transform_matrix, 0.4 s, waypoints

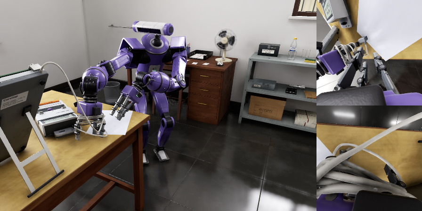R 807 -526 800, 21 -15 -97, 55 -80 24, 101. L 710 -369 844, 38 -65 -65, -23 62 -75, 26. Camera 1815 -473 1376, -88 26 -40, 28 96 1
right matrix: 0.809 0.550 0.205 0.807 0.582 -0.798 -0.154 -0.526 0.079 0.244 -0.967 0.800; gripper: 0.101
left matrix: -0.898 -0.225 0.378 0.710 -0.431 0.621 -0.654 -0.369 -0.088 -0.751 -0.655 0.844; gripper: 0.026

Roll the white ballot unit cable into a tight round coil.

right matrix: 0.810 0.550 0.204 0.807 0.581 -0.799 -0.154 -0.526 0.078 0.244 -0.967 0.800; gripper: 0.108
left matrix: -0.900 -0.225 0.373 0.708 -0.427 0.622 -0.656 -0.366 -0.084 -0.750 -0.657 0.846
